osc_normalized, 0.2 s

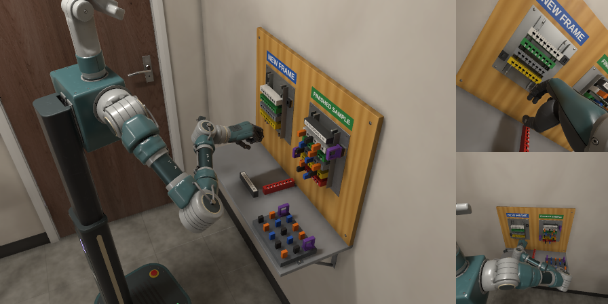R 495 -213 1076, 52 -11 -85, 82 -19 53, 34, tips 15 22 125, 24 71 126, 6 71 125, -10 40 66, -21 39 60. Base. Camera -281 -1131 1974, 46 64 -62, 80 -60 -3

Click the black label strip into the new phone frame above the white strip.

[-0.056, -0.046, -0.141, 0.051, 0.222, -0.013, 0.30, 0.000, 0.000, 0.000, 0.000, 0.000, 0.000, 0.000, 0.000, 0.000, 0.000, 0.000, 0.000, 0.000, 0.000, 0.000, 0.000, 0.000, 0.000]
